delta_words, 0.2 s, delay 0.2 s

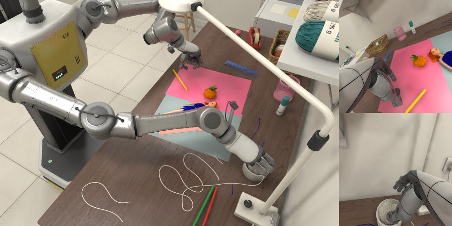R 300 731 437, 54 83 15, 53 -20 -82, 66, tips 12 10 134, 25 92 136, 7 92 136, -12 92 132. L 98 753 923, 0 100 0, -99 0 -16, 11, tips 16 -31 122, 18 -70 124, 7 -47 81, -11 -44 71. Camera 833, 0 76 65, 100 0 0

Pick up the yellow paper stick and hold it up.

R left 64 up 15 tipnear 8 ccw 9 tipleft 2 open 1t499499500i500500500m500500500r500500500 L left 1 up 1 near 1t500500500i500500500m500500500r500500500
